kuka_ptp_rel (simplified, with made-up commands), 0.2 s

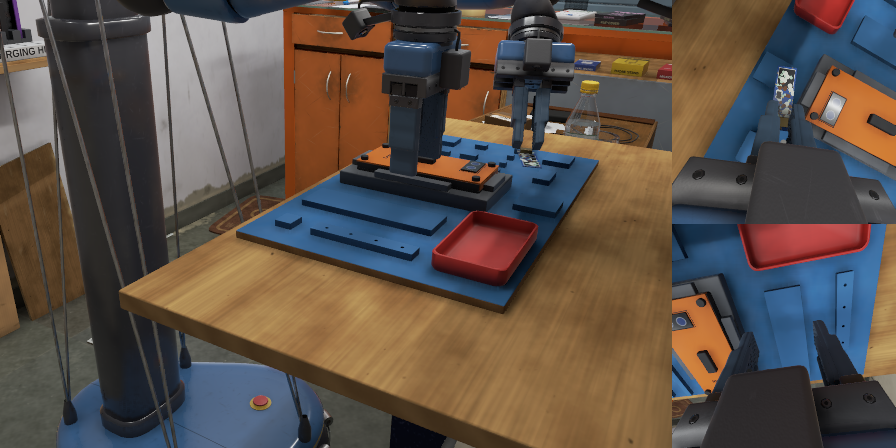R joints -12 15 90 0 -104 12, 518 -120 90, 1 0 -100, 1 -100 0, 60. L joints -4 19 75 33 -80 -69, 594 59 79, 19 -55 -81, -94 -33 0, 14. Torso joints 845. Base. Camera 771 -738 296, -45 79 -40, 86 50 2

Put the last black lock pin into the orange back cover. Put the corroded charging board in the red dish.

R: PTP_REL {A1 4.86, A2 -3.34, A3 4.92, A4 0.02, A5 -1.57, A6 -4.86}
R: GRIP(60.9)
L: PTP_REL {A1 -5.33, A2 1.36, A3 -1.89, A4 -1.23, A5 3.32, A6 4.30}
L: GRIP(7.8)
